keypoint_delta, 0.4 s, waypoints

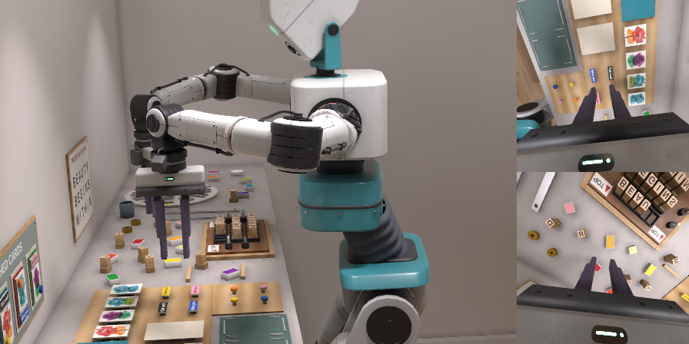R -278 510 1861, 1 100 0, 50 -1 -86, 32. L -181 481 1445, 0 100 0, -100 0 -4, 31. Base. Camera 1422, -1 22 98, 100 4 0

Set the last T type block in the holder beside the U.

R418518497526500509471501495 L500500500 B500500500
